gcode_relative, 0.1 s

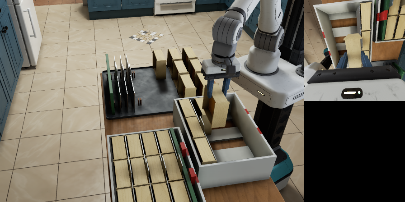R 591 247 255, 0 -1 -100, 93 -38 0, 39. Base. Camera 1212 848 876, -41 -67 -62, -85 53 0

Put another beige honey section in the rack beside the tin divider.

G91 G1 X0.6 Y0.9 Z-2.6 A0.0 B0.0 C0.0 S33.1
